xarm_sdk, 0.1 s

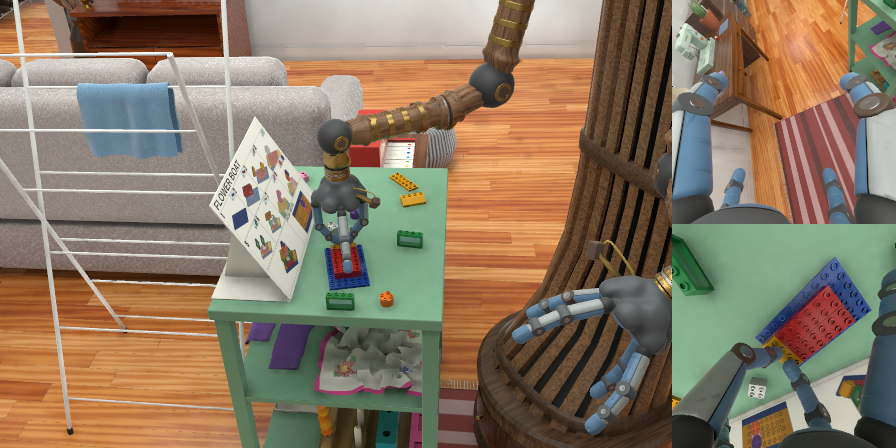R 599 -274 804, 1 1 -100, 94 -35 1, 7, tips 0 -16 179, 147 0 157, 0 11 175, -146 0 157. L 588 492 1042, 71 -27 -65, -29 -95 8, 195, tips 0 110 179, 110 0 179, 0 -110 179, -110 0 179. Base. Camera 1195 1073 1869, -33 -75 -57, -90 44 -7
right.set_servo_cartesian([598.7, -274.0, 804.1, 179.5, -0.7, 69.3])
right.set_gripper_position(29)
right.move_thumb(0.0, -15.6, 178.9)
right.move_index(146.7, 0.0, 156.8)
right.move_middle(0.2, 10.6, 175.4)
right.move_ring(-146.1, 0.4, 157.2)
left.set_servo_cartesian([588.2, 491.8, 1042.1, 173.3, -49.0, -11.7])
left.set_gripper_position(850)
left.move_thumb(0.0, 109.7, 178.8)
left.move_index(109.8, 0.0, 178.8)
left.move_middle(0.0, -109.8, 178.8)
left.move_ring(-109.8, 0.0, 178.8)
base.move(0.0, 0.0, 0.0)

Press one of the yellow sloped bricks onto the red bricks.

right.set_servo_cartesian([594.8, -272.9, 789.3, 180.2, -0.6, 69.3])
right.set_gripper_position(67)
right.move_thumb(0.0, -15.8, 179.1)
right.move_index(145.6, 0.0, 157.0)
right.move_middle(0.1, 18.5, 180.4)
right.move_ring(-146.5, 0.4, 157.9)
left.set_servo_cartesian([588.9, 491.5, 1042.1, 173.3, -48.9, -11.7])
base.move(-0.1, 0.0, 0.0)
